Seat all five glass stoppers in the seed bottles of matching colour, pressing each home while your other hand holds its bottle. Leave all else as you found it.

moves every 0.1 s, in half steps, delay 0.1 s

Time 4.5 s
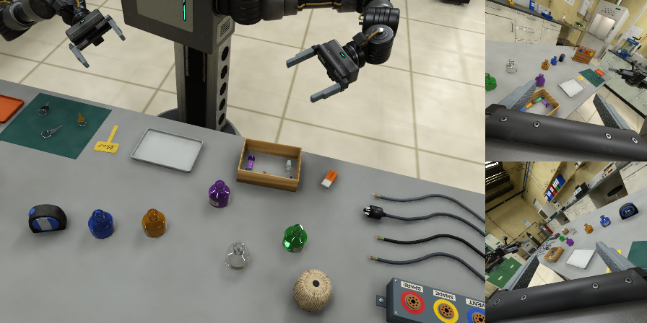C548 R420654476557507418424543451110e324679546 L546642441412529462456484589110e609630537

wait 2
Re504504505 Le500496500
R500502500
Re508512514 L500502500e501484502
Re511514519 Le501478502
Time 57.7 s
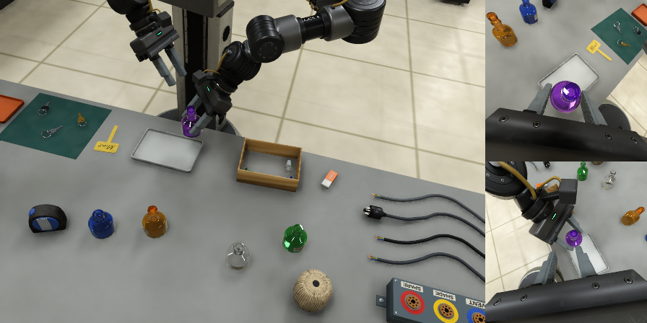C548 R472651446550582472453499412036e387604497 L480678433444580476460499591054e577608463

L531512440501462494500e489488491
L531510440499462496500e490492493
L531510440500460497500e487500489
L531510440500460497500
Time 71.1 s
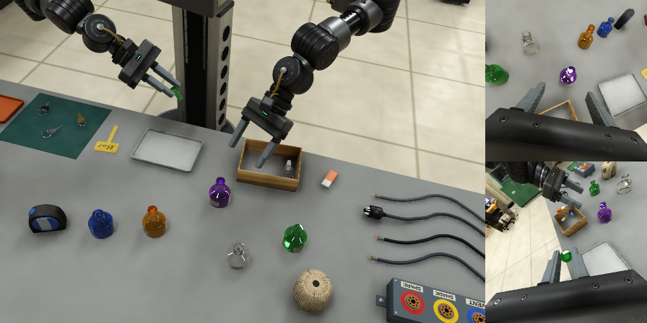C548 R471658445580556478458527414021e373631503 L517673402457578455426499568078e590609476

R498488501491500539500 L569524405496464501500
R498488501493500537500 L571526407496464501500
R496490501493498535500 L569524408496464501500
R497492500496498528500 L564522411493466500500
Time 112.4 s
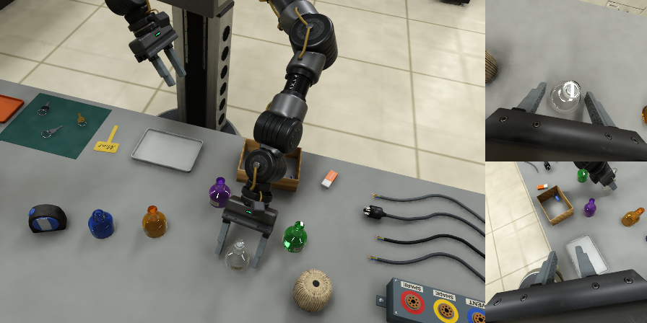C548 R472651446552581472453500412036e385605498 L512697351476574437406500535074e551619447

R491506501501500482500 L509448526511484509500e526460508
R490508503502502476500 L514456532516478515500e528460512
R488508501506502474500 L518468539519474516460e529472513
R487510499506500471500 L521480542521472515460
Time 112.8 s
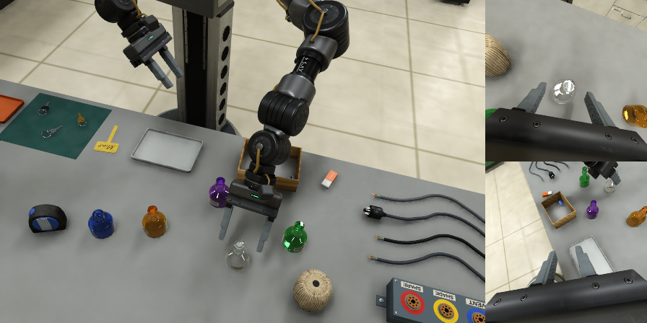C548 R470652446562574473453507412036e378613499 L514687355478576439404492525074e557611449

R487510499506500471500 L522486544521472515460
R487510502506500471500 L521490546521470515460
R487506502506498471500 L522492548521470515472
R484508502506498471500 L524494547519470516500
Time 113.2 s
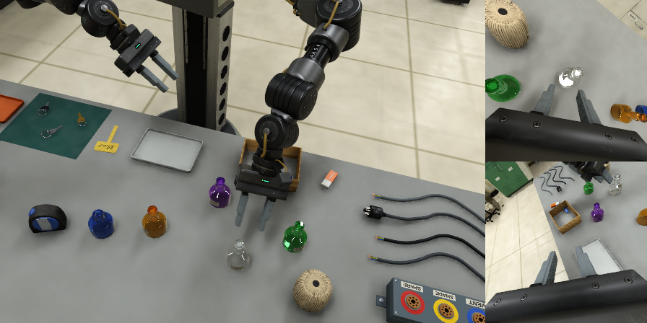C548 R468655446576561476455521413036e370625502 L519684365481582446402479503035e563608452

R486508501507498473500 L524496547518468514500
R488508501507498475500 L524498547519468513500
R491506501505498479500 L524498547518468511500
R492504503504500485500 L522500548520468510500
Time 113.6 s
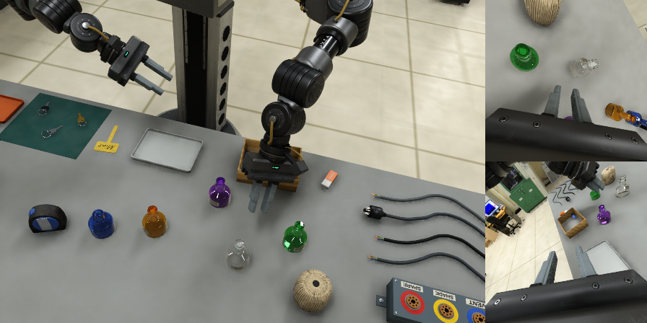C548 R465656446586546480462533414036e365636507 L524683374483587453407470477021e569607456

R494502502503500490500 L524502550519468509500
L522502548517468510500
R499500498500500497500 L525502548517466510500
L524502547517466507500
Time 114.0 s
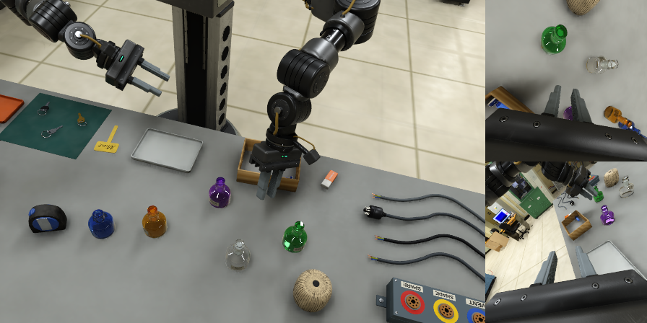C548 R464657447590539481465538414036e364640509 L529683385487591461418468452021e574607459

L524502547517466507500
L524504547517466507500e515492514
L524504550516466505500
L522502548515466504500
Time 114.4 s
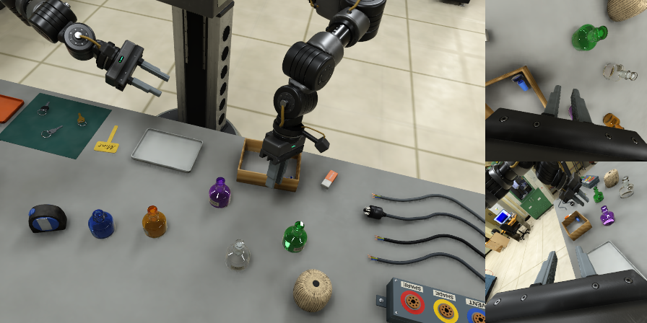C548 R464657446590539481465538414036e364640509 L534684395490595470435471430021e577606463

L522504548515466504500
L524504547515464504500
L525506548515464504500
L522508544514468502500
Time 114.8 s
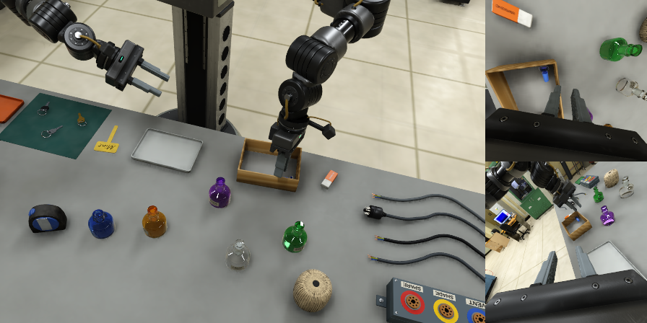C548 R464657446590539481465538414036e364640509 L539684405494597478457477413021e581606466

L521510539511470502500
L513512528508478501500
L507514517507484500500
L503510508
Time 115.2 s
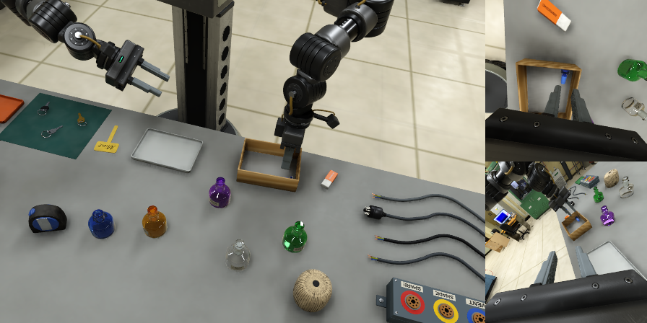C548 R464657446590539481465538414036e364640509 L543686413496599485477484404021e584607468

hold
L500500500500500500500
hold
hold
L498500501
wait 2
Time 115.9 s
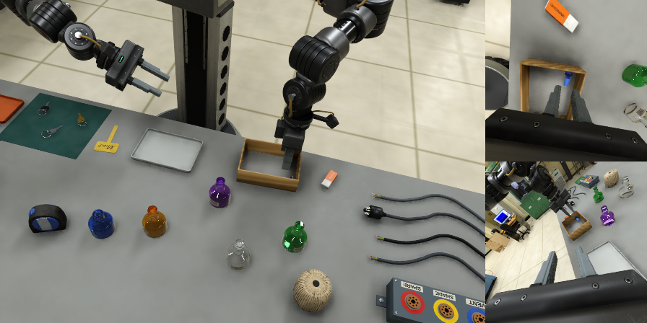C548 R464657446590539481465538414036e364640509 L543688414497599486480486403021e583608468

L499516498
L496532495
L497548492500502500500
L497556492
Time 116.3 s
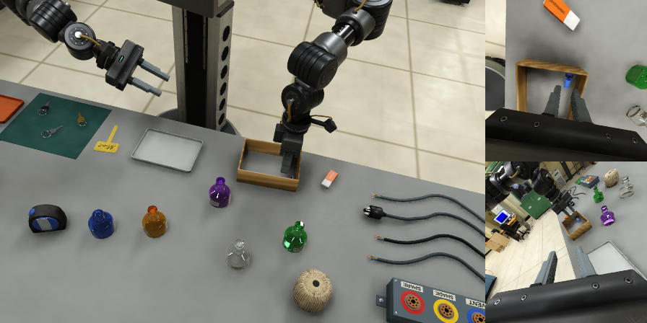C548 R464657446590539481465538414036e364640509 L543692413497599486480486403021e583609467

L498548494
L499532496
R500500503 L500514500
hold
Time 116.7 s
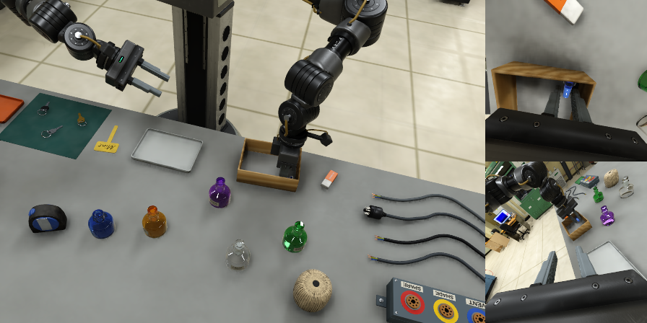C548 R464657446590539481465538414036e364640509 L543701412497599487479486403021e581612465

hold
L500500500500500500479
hold
hold
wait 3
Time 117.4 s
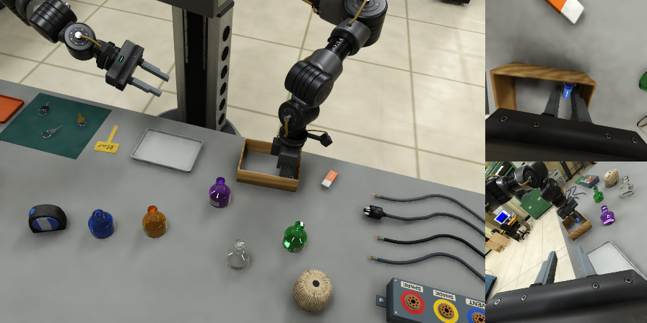C548 R464657447590539481465538414036e364640509 L543702412497599486479486403021e581612465

hold
hold
hold
hold
L500482503
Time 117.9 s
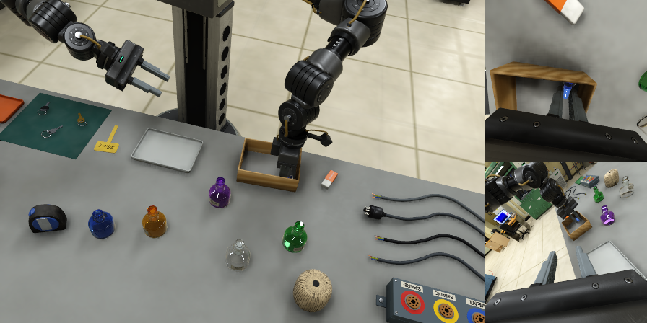C548 R464657447590539481465538414036e364640509 L543702412497599486479486403012e581612465

L501462504
L499436508500506500500
L498422514498512501500
Re502500499 L495430514498524504500e517476517
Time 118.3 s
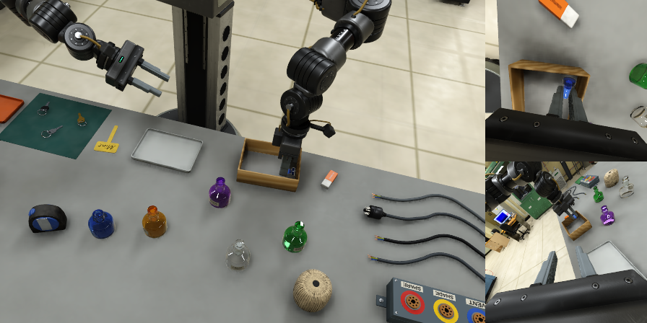C548 R464657446590539481465538414036e364640509 L543692413496599486476486404012e582610467

L487448512498534504500
L479464512498538504500
L473472514496540505500
L469478515494540505500
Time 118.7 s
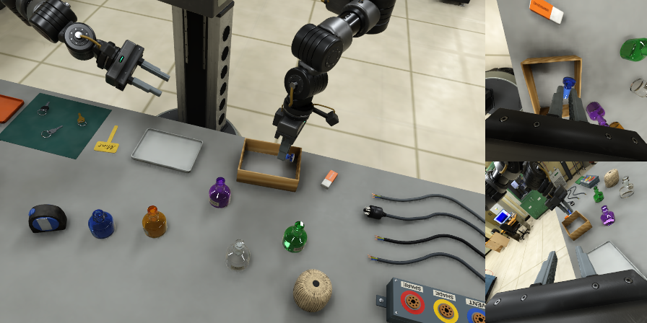C548 R464657447590539481465538414036e364640509 L540682416490598486455483413012e585606470

L466482517494538505500
L463486517494538505500
L460490517494540505500
L460492517492540506500
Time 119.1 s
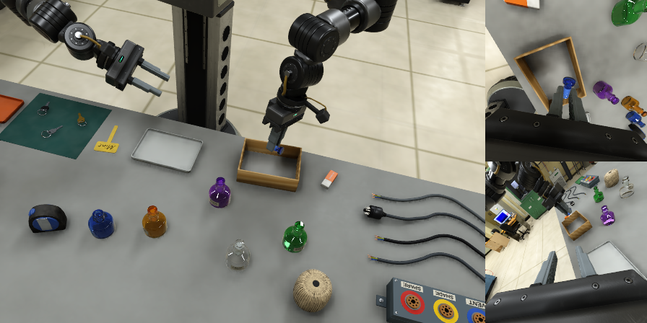C548 R464657447590539481465538414036e364640509 L532678419482597485432477430012e587606472

L461492518492538506500
L461492518491538504500
L461492518491538504500
L461492518489538505500
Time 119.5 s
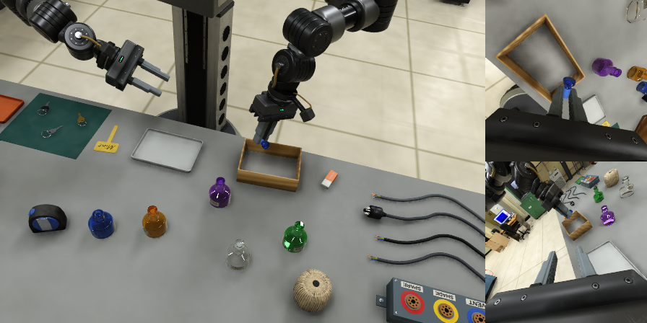C548 R464657447590539481465538414036e364640509 L524677423475596485416471454012e587606472

L463492517488538504500
L463492517486538505500
L461492518486536505500
L461492518486536505500
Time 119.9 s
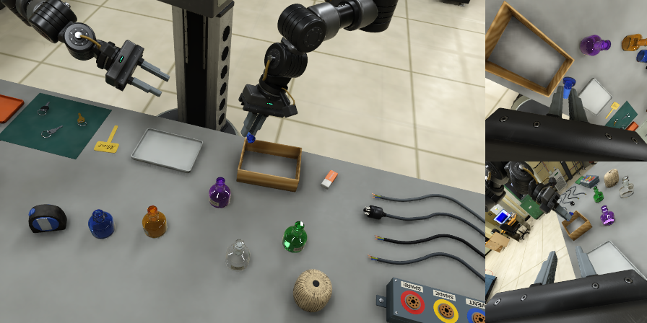C548 R464657447590539481465538414036e364640509 L516675427468593484408465481012e587607473

L460490517486536505500
L460490517486536505500
L463490517485536503500e499494498
L463492517484536505500e500492500
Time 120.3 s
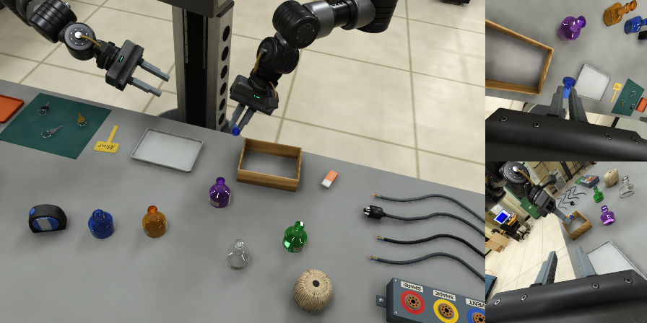C548 R464657447590539481465538414036e364640509 L508673430461591484408462509012e587607472

L461490518482536506500
L461492518481536504500
L461492518481536504500
L461492518481536504500
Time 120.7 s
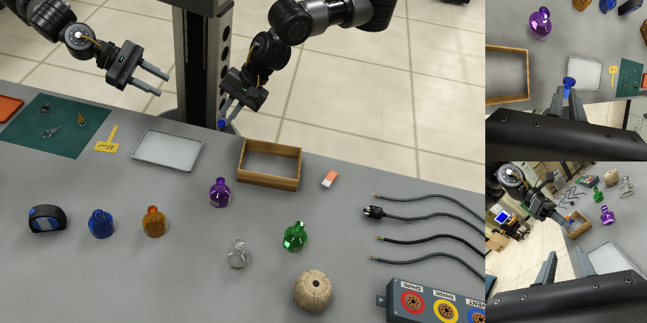C548 R464657447590539481465538414036e364640509 L500672434454587483416463539012e587606472

L463490517481534504500
L461490518481534504500
L461490518479532505500
L461490518478532504500
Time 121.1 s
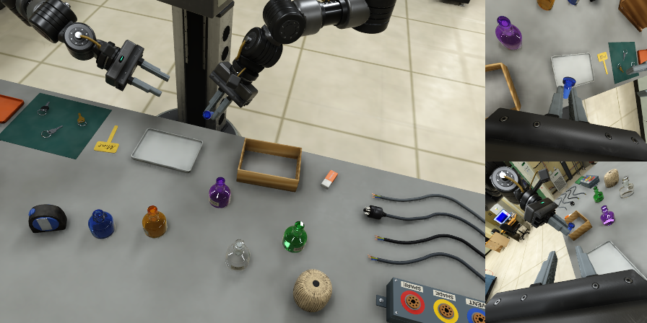C548 R464657447590539481465538414036e364640509 L492670437447583484429468563012e586606471

R500500500 L463492517478532504500
L463492517478534504500
L463490517476532505500
L461490518476532505500
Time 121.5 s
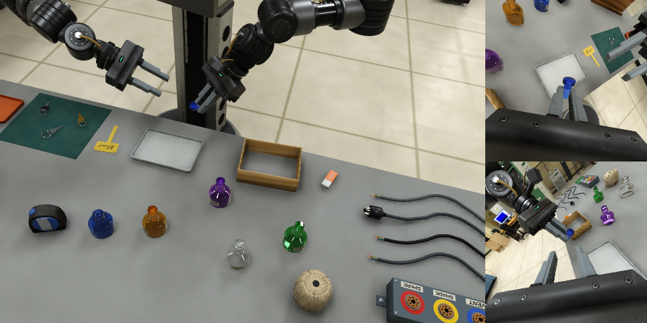C548 R464657446590539481465538414036e364640509 L484668441441579484448479583012e584607469

L461490518476530505500
L463490517476528505500
L467492516478526504500
L472494513482520503500
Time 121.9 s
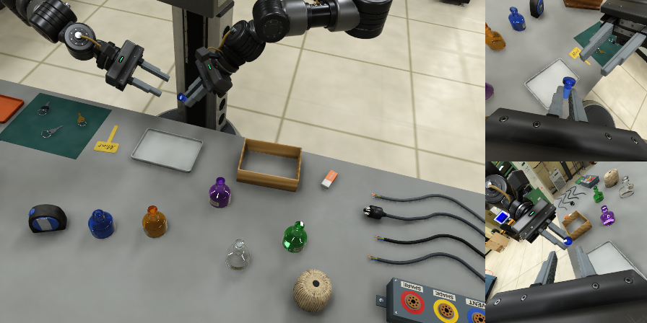C548 R464657446590539481465538414036e364640509 L476666445435574483468493594012e582607467

L480494510488514501500
L487496507494508502500
hold
hold
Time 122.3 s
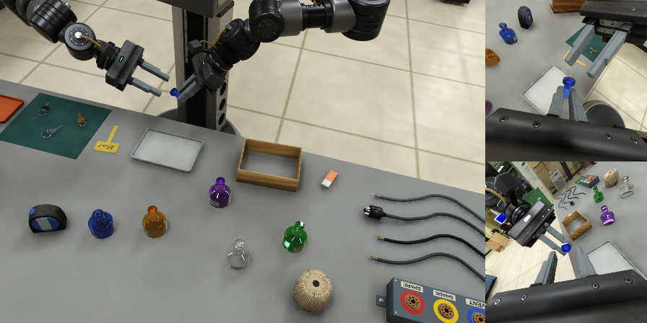C548 R464657446590539481465538414036e364640509 L472665446433572484476500597012e580608465

hold
hold
hold
R515506497503498500500
R530510493
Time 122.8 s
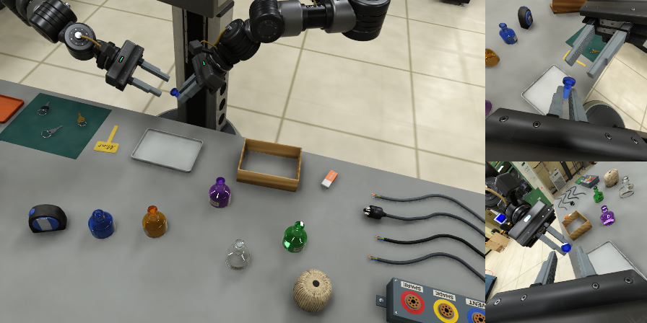C548 R464657446590539481465538414036e364640509 L472665446433572484476500597012e580608465

R536512491504498502500
R530510493
R518506497
R504502499
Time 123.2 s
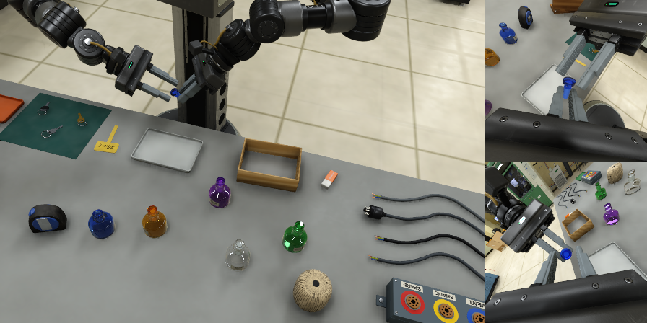C548 R470659445590540483466540415036e370639506 L472665446433572484476500597012e580608465

hold
R500498500500500500464
hold
hold
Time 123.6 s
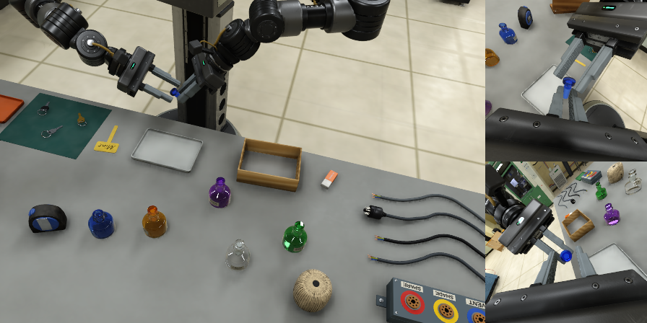C548 R471660445590540483466540415034e371639506 L472665446433572484476500597012e580608465

hold
hold
hold
L500500500499500498510
hold
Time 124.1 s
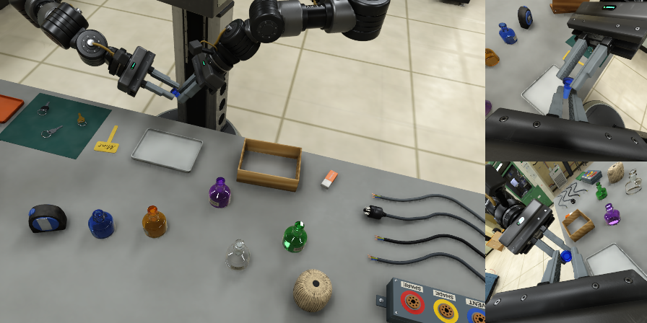C548 R471660445590540483466540415021e371639506 L472665446433572484476500597012e580608465

hold
hold
hold
hold
L512492503
